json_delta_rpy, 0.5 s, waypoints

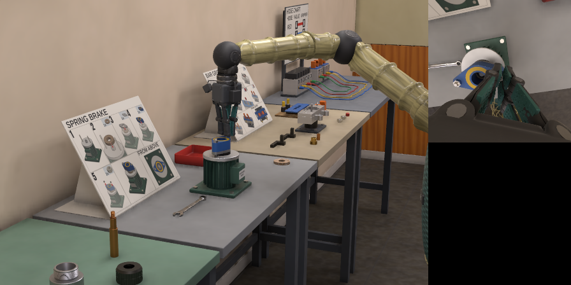R 779 -192 181, 0 0 -100, -63 -77 0, 6. Camera 413 1890 680, 19 -95 -25, -98 -19 0

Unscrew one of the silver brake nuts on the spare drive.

{"arm": {"position": {"x": 0.0, "y": 0.5, "z": -0.3}, "rotation": {"roll": -0.2, "pitch": -0.2, "yaw": 53.3}, "grip": 0.00}}
